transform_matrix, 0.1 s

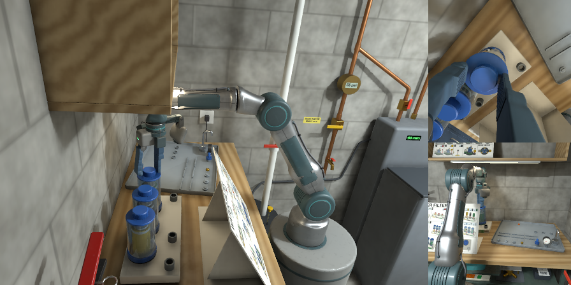R 558 279 196, 0 1 -100, -51 -86 -1, 53. Base. Camera 51 1014 720, 34 -84 -42, -91 -40 7
matrix: 0.861 -0.509 0.002 0.558 -0.509 -0.861 0.005 0.279 -0.001 -0.006 -1.000 0.196; gripper: 0.053
base: 0.000 0.000 0.000

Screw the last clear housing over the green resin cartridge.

matrix: 0.995 -0.098 0.002 0.570 -0.098 -0.995 -0.001 0.278 0.002 0.001 -1.000 0.195
